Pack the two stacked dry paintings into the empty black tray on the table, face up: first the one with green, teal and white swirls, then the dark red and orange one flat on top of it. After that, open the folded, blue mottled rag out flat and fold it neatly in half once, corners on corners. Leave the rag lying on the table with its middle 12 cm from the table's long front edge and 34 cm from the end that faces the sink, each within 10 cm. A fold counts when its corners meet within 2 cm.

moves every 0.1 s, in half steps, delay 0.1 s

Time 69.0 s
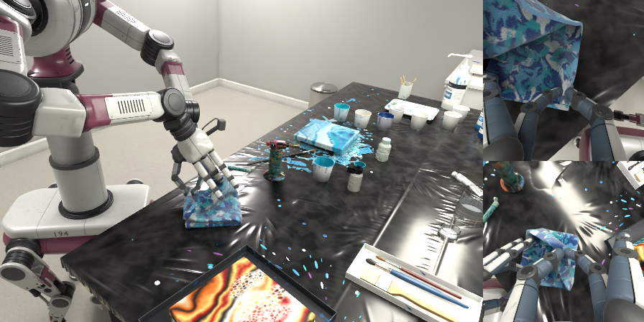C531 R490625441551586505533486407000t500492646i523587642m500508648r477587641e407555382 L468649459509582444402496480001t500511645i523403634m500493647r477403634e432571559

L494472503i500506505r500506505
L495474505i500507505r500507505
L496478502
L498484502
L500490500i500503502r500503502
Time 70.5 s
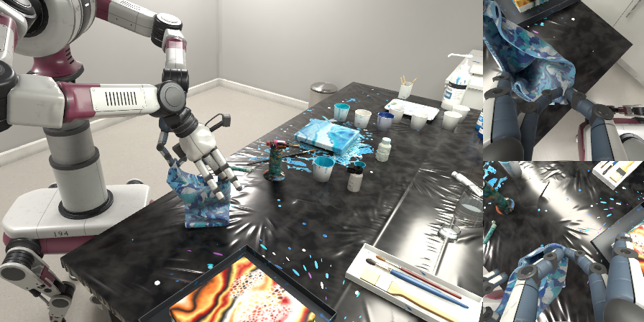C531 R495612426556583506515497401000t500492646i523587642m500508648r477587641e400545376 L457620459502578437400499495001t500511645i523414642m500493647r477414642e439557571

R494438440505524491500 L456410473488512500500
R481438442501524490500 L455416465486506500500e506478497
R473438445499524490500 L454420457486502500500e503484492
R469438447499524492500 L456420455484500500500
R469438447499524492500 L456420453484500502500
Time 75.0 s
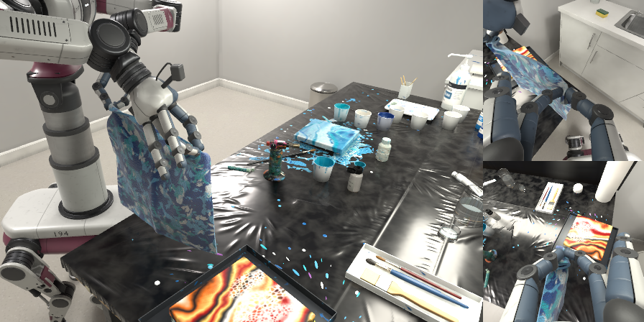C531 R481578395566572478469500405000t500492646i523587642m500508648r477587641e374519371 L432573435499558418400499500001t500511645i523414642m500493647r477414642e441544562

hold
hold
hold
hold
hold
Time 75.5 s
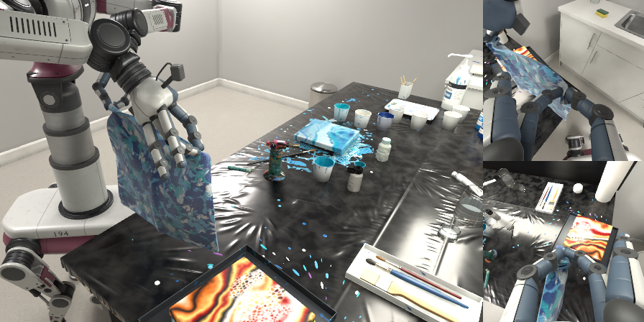C531 R481578395566572478469500405000t500492646i523587642m500508648r477587641e374519371 L432573435499558418400499500001t500511645i523414642m500493647r477414642e441544562

hold
R510514513500502500500 L508516513502498500500
R522530527500506502500 L520534528502496500500
R536548544501508504500 L533552540504494499500
R543558553501508506500 L541564549506492499500
R546566557503506508500 L541572555508486501500e496536547
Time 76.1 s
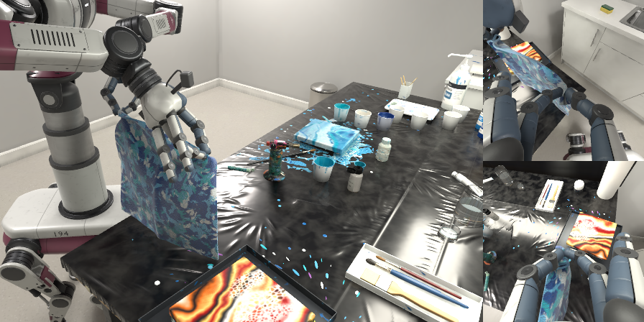C531 R487585402563574476465500406000t500492646i523587642m500508648r477587641e387531372 L437581441502560420400500497001t500511645i523414642m500493647r477414642e442548569

R546570559503506508500 L544576559511478505500e491542543
R546574559503506506500 L546578559513474506500e491538537
R546576559503504506500 L546578559515472504500e490534534
R546576557503504508500 L544578557515472504500e488538530
R546574559503504508500 L544576557513472506500
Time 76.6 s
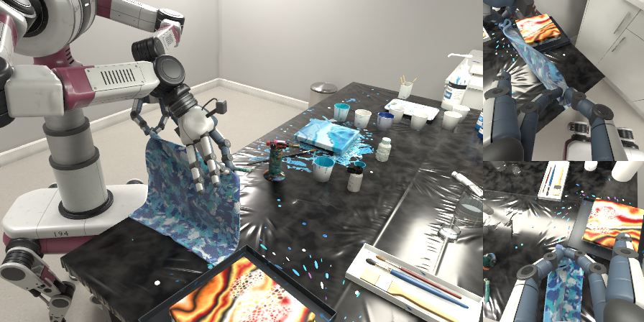C531 R499604417557578475460500408000t500492646i523587642m500508648r477587641e408552381 L449602457516568428403498476001t500511645i523414642m500493647r477414642e439559579

R546572559503504506500 L546576559513470506500
R544574557503504506500 L546576559515470504500
R544574557503504506500e551558564 L544578557515472504500
R546574557505504505500e549556568 L546578557515472504500
R546572557505504505500e545548571 L546576557513472504500
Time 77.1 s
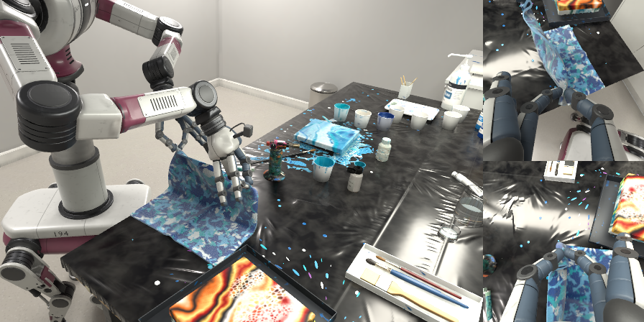C531 R511624433550583475457500410000t500492646i523587642m500508648r477587641e423567397 L461623473529577443413497451001t500511645i523414642m500493647r477414642e436566584

R543570555503504506500e543540571 L543574555513472504500
R536558548502504504500e537532566 L539564550511476505500
R531548540502504504500e529526557 L532554542509480505500
R526538533502504502500 L529542535506480503500
R524536531500504500500 L524538531504482501500
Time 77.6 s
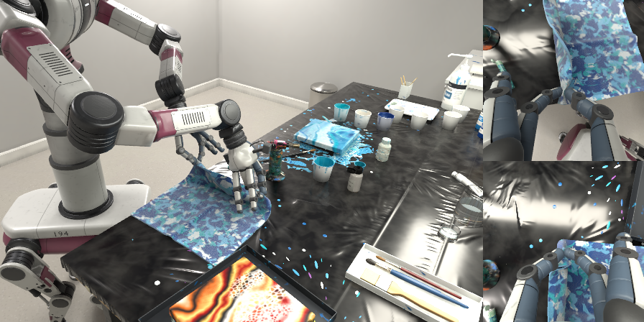C531 R521640445545586476453500412000t500492646i523587642m500508648r477587641e432576414 L472640486537583458426499433001t500511645i523414642m500492647r477414642e433572585

R524532531500504498500 L524534529502484502500
R524532531500504498500 L524534529502484502500
R522528527500504500500 L521530525502484502500
R517524522500504500500 L517526522502486502500e490516497
R510514513 L510514513e492512499
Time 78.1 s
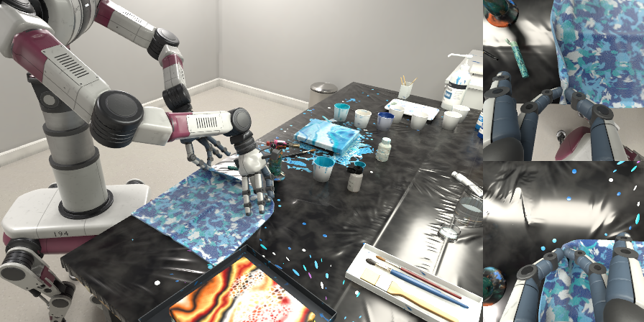C531 R527649453544586474450500413000t500492646i523587642m500508648r477587641e437578427 L478649494541585466436500423001t500511645i523414642m500492647r477414642e430576586

hold
L500500500
hold
Rt500530481i500503498m500457468 Lt500472483i500499499m500542469r500499499
Rt500520487i500504497m500469479r500504497 Lt500481489i500495497m500530480r500496497
Rt500498496i500507495m500495494r500507495 Lt500500497i500492494m500505494r500492494
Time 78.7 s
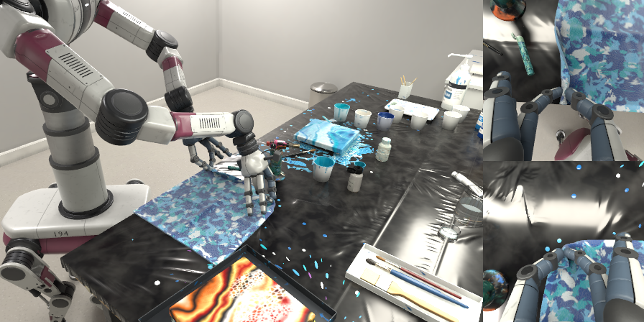C531 R528650454545586474449500414000t500492646i523587641m500508648r477588641e437579428 L479650495541585467438500422001t500511645i523413641m500492647r477413641e430577586

Rt500483499i500512491m500514499r500514490 Lt500514500i500490493m500485499r500489492
Rt500481499i500512491m500518499r500512490 Lt500517500i500488490m500482499r500488491
Rt500480501m500520501 Lt500518501i500488490m500480501r500490492
Rt500490500m500510500r500505496 Lt500509501i500492493m500490501
Rt500497500i500504497m500503500 Lt500503500m500497500
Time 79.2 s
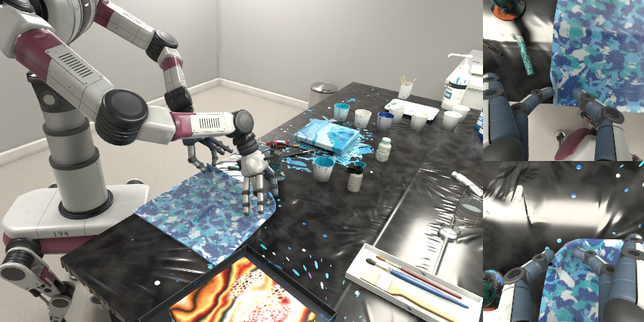C531 R528650454545586474449500414036t500473645i523597634m500526646r477601630e437579428 L479650495541585467438500422036t500527645i523399631m500474646r477399630e430577586

Ri500504497m500499500 Lm500501500
Ri500504496 Lt500499500i500497497
Ri500504497
hold
hold
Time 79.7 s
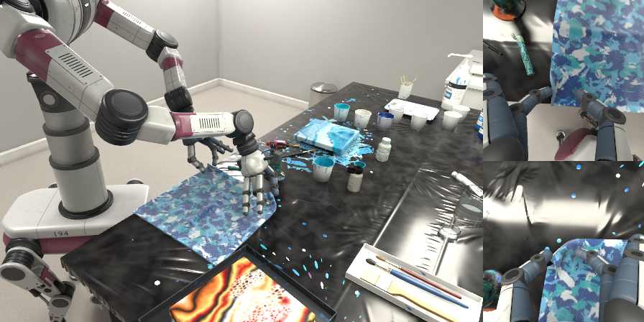C531 R528650454545586474449500414035t500473645i523601631m500525646r477603629e437579428 L479650495541585467438500422035t500527645i523399631m500474646r477398629e430577586

hold
R500496502 L500498500
R504482503 L500482502
R511466505 L502466502
R515452508 L502454504
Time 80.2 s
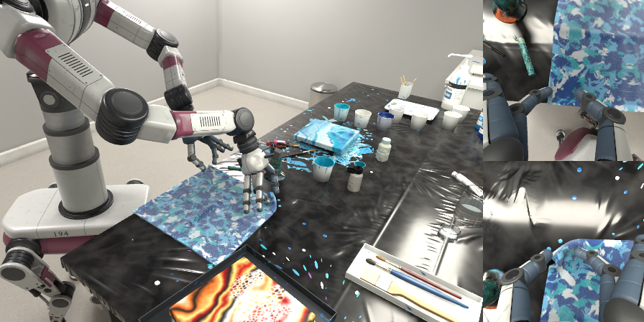C531 R529646455545586474449500414035t500473645i523603629m500525646r477603629e438577427 L479646495541585467438500422035t500527645i523399631m500475646r477398629e431575587

R517448510e510484503 L502448504
R515456508 L502454502
R511468507 L502466500
R504482503 L502482502
hold
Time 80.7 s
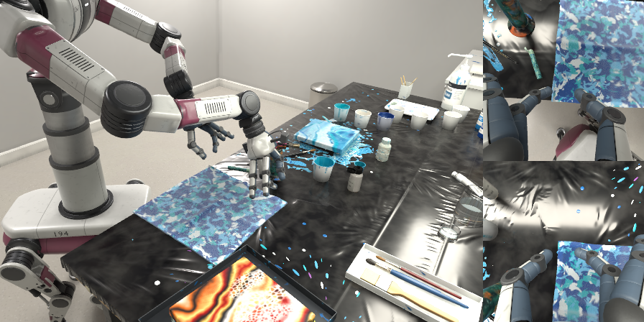C531 R532636457544586474449500414035t500473645i523603629m500525646r477603629e441574428 L479636496541585467438500422035t500527645i523399631m500475646r477398629e433569589

L500500500
hold
R502502500 L500504500
R504516499502506502500 L502518504503500506500e497510494
R506534499507512505500 L505536507505500509500
R510548499509516507500 L507548511506500513500
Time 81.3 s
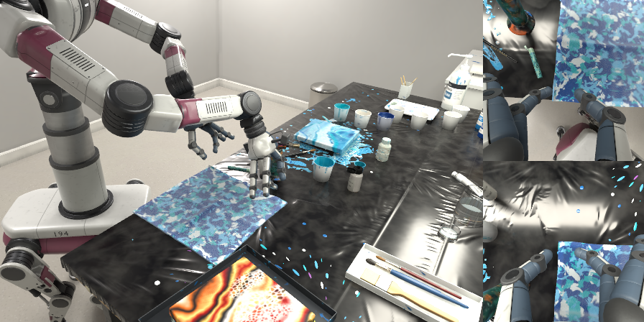C531 R533640456542587474446501416035t500473645i523603629m500525646r477603629e441575431 L480640496538587469438499422035t500527645i523399631m500475646r477398629e433571588

R512552496509516507500 L509552511506500513500
R508546499507512505500 L505546509505500509500
R502538500504508501500 L503538506503500506500
R500532500 L501530504
R500528498 L500526502
